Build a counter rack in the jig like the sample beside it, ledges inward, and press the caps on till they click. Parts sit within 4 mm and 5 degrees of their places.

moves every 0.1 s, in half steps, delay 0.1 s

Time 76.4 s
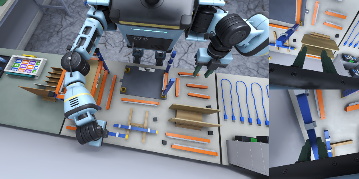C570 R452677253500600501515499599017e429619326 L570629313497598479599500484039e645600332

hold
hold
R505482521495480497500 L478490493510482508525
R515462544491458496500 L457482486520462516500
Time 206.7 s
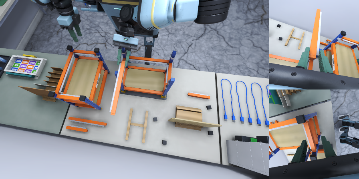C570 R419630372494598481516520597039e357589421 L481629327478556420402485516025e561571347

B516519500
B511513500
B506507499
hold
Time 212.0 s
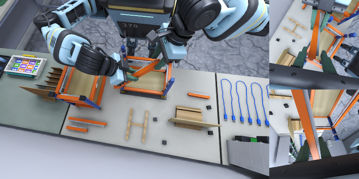C570 R497622311562578513481499598025e409595357 L516601314467594495482498598038e600580341

L509482502
L519450501
R505502503502506508500 L537450493506484499500
R516510504504514524500 L560488475516458496500
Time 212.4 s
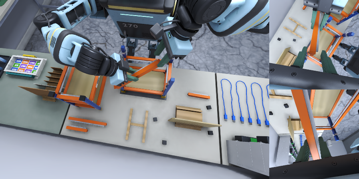C570 R497622311561578512482499598025e409595357 L519594314467594495481498598038e600578342

R529518507506524542500 L576530458521436495500e537512515
R537522507507532554500 L578558449523428494500e539518515
R539524509505538561500 L575570448521426495500
R538528511499542562500 L572574449521424493500
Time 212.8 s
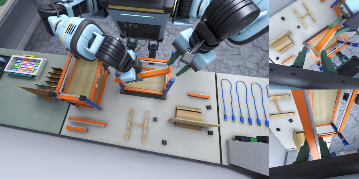C570 R503626312535594507503491600025e421585356 L535602305473596497438485577038e607580345

R531546509495536553500 L570572451519424493500
R524576506495528538500e581496500 L572574451516424492500
R513598503497516521500e546518493 L572572449516424492500
R504602501498506509500 L570572449515424492500
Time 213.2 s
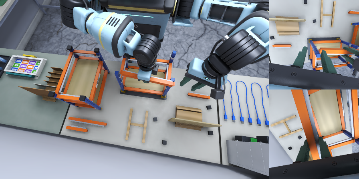C570 R509639314501600500530499596025e443579356 L550618294480598497406481529038e613586346

R500596500 L570572449515422492500e511516501
R500580502 L572572449513422493500
R500552502 L572572451510424491500
R500524500 L572574451510424491500
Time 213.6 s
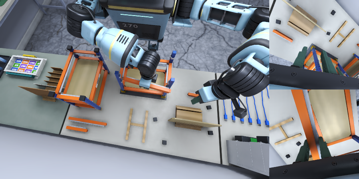C570 R509658314499600500531500595025e445586353 L566634283486599498405486471038e616591347

L572572449508422492500
L572572449506422490500
L570572451506424490500
L570572451504424491500
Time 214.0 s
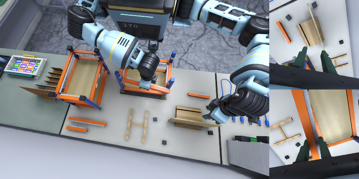C570 R509659314499600500531500595025e445587353 L581650272494600499437495423038e615597344

L565564455502430491500
L552552462500442494500
L533534475501462496500
L514514490500484498500
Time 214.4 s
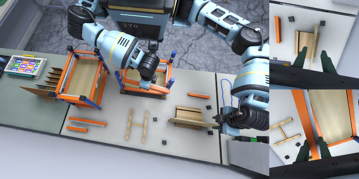C570 R509659314499600500531500595025e445587353 L594663263499600500480500402038e610603339

hold
hold
hold
R486502503 L468508506500500500492e495492497
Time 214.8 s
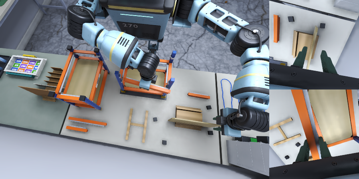C570 R509659314499600500531500595025e445587353 L595663262499600500483499401038e610604338

R475502506 L437516512
R476500510500496498500 L421524516500498498500
R485500512502492500500 L426538517
R495500514500488500500 L451550510
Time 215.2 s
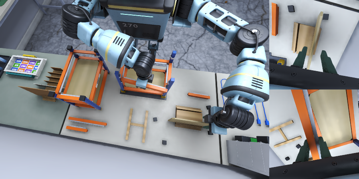C570 R505660316500600500529500596025e441586353 L582667265501600499484499401036e608603337

R502500514500486500500 L478552503
R502498514500488500500 L492534502
R502498514500490500500
R501498510500492500500
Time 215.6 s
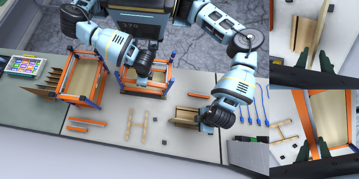C570 R505660319500600500520500598025e439586353 L577676266500600499485500401030e606606336

R501500506500494500500 L500500500
R504500501
R506502500
R504506501
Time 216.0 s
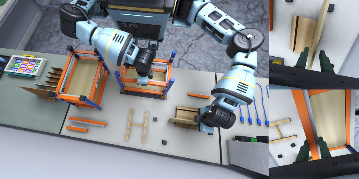C570 R506660320500600500516500599025e439586353 L577676266500600499484500401030e606606336

R502512500
R500518500
R500520498
R500520500
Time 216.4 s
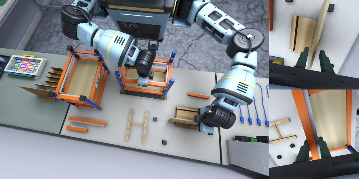C570 R506663320500600500516500599025e439587353 L577676266500600499484500401030e606606336

R500516500
hold
R500502500
hold
hold
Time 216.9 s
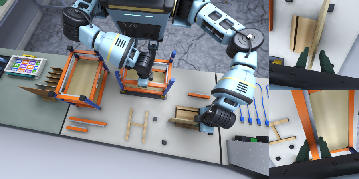C570 R506665320500600500516500599025e440589352 L577676266500600499484499401030e606606336

R500500500500500500514 L500500500500500500470
hold
hold
hold
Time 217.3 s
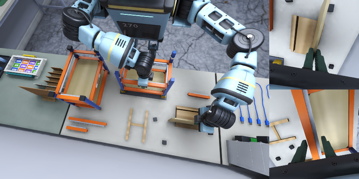C570 R506666320500600500516500599039e440589352 L577676266500600499484499401006e606606336

hold
hold
R500484500 L500484500
R500454500 L500454500
R494422501 L500430500
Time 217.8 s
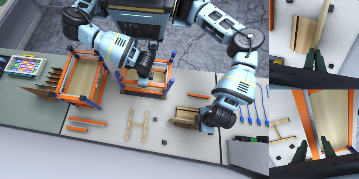C570 R506663319500600500516500599039e439588352 L578674266500600500484500401005e607606336

R487396507e483448523 L500426500
R463398518498500500500e460440531 L500446500
R430422534496500501500e425440540
R405448549494500501500e400452544
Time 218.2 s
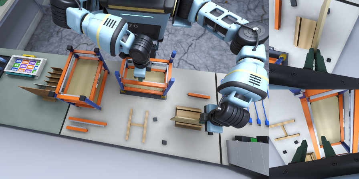C570 R500643322499600499517502599039e435578357 L578661266500600499484499401005e607600337

R392466554492500502500e389464551 L498500500
R389476557492500502500e391472559
R389478557494500501500
R387476560494500501500
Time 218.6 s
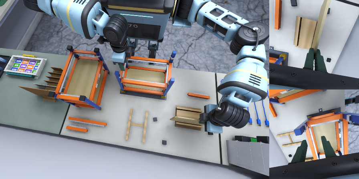C570 R478635334499600493516507598039e412569368 L577661266500600500484500401005e607600337

R387478560492500502500e386520570
R387482558493500504500e387546566
R384486556493500504500e392554577
R385490558492500502500e399556592
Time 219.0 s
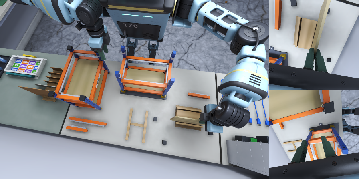C570 R454630347498599487516513598039e388573384 L577661266500600499484499401005e607600337

R387494560492500502500e407566598
R398498553495500503500 L500496500
R418502542497500503500
R447502526
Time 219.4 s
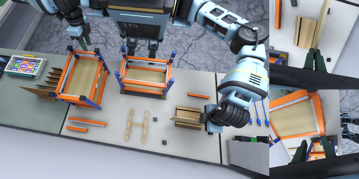C570 R431629359497598481516519597039e368586404 L577661266500600499484499401005e607600337

R476502512
R494502501500502502500
hold
hold
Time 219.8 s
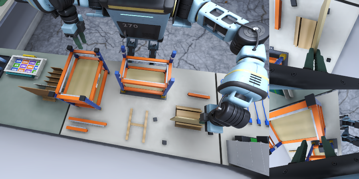C570 R426629361496598481516520597039e364590412 L578661266500600499484499401005e607600337

B499501500
B495506500
B489512500
B483519500
